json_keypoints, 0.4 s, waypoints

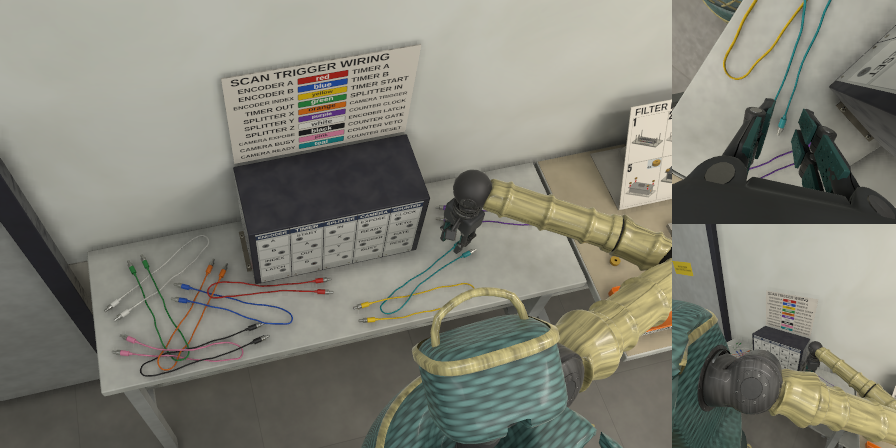R 454 -506 99, 0 -1 -100, 100 1 0, 34. Base. Camera 11 339 1729, 36 -34 -87, -65 -76 3
{"arm": {"points": [454.9, -504.1, 219.0, 427.5, -506.0, 99.1, 481.4, -505.5, 98.9]}, "base": [0.0, 0.0, 0.000]}

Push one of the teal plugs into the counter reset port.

{"arm": {"points": [457.9, -511.9, 179.4, 430.2, -514.8, 59.7, 484.1, -514.3, 59.3]}, "base": [0.1, 0.0, 0.000]}
